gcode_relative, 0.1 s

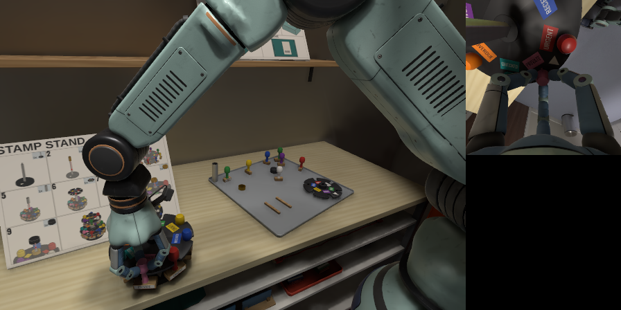R 388 365 98, 2 -2 -100, -99 14 -2, 19, tips 0 -19 145, 15 9 144, -14 8 144. Base. Camera 21 451 493, 69 -60 -41, -65 -76 3

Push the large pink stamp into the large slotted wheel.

G91 G1 X0.0 Y0.0 Z0.0 A0.0 B0.0 C0.0 S4.2
M100 (thumb) 0.0 -4.0 2.0
M100 (index) 4.0 3.0 3.0
M100 (middle) -4.0 3.0 2.0
